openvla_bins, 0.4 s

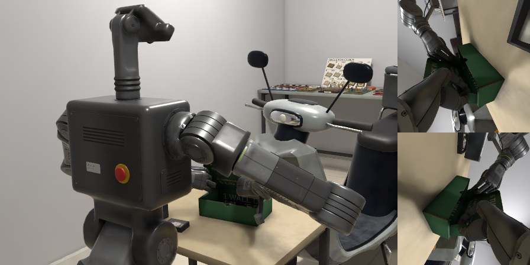R 190 204 1467, 45 26 85, -87 -7 48, 0, tips 15 40 124, 22 52 124, 8 51 123, -10 43 56, -22 42 51. L 33 192 1558, 47 27 84, -86 -7 51, 0, tips 14 -36 124, 23 -52 125, 6 -51 123, -10 -43 56, -22 -42 51. Base. Camera 1407, -4 -97 -22

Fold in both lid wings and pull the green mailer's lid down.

128 128 128 128 128 128 1 128 129 127 128 127 127 128 127 127 128 129 127 128 128 128 127 129 126 128 128 128 23 128 133 128 128 121 128 128 122 128 128 128 129 128 128 129 128 128 128
